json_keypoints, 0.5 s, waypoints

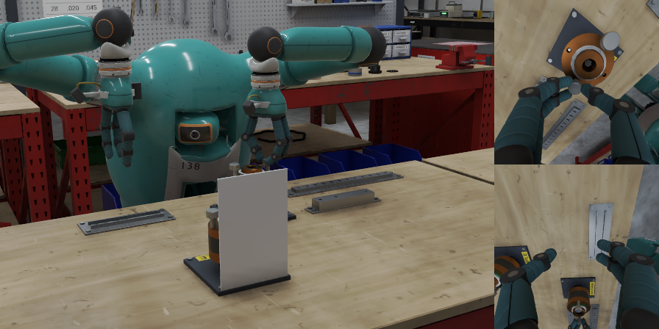R 436 -302 1026, 1 -1 -100, -100 0 -1, 61, tips 0 -40 146, 12 38 147, -12 38 147. L 441 9 981, 0 0 -100, -86 -51 0, 11, tips 0 14 145, 12 -14 146, -12 -14 145. Base. Camera 1627 -632 1320, -86 43 -26, 45 89 -2
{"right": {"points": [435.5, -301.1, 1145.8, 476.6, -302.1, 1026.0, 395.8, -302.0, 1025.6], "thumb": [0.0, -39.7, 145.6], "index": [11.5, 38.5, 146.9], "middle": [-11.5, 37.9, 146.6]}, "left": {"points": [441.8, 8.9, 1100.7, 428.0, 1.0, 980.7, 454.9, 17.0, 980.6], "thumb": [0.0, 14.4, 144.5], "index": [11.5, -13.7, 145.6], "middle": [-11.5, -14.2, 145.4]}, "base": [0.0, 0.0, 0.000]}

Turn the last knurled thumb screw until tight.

{"right": {"points": [435.9, -301.0, 1145.9, 477.3, -302.0, 1026.2, 395.8, -301.8, 1025.7], "thumb": [0.0, -40.2, 145.6], "index": [11.5, 38.8, 146.9], "middle": [-11.5, 39.1, 146.6]}, "left": {"points": [441.6, 11.0, 1100.7, 433.3, 17.1, 980.7, 449.7, 5.6, 980.7], "thumb": [0.0, 4.4, 140.4], "index": [11.5, -7.4, 143.4], "middle": [-11.5, -8.1, 143.2]}, "base": [0.1, 0.0, 0.000]}
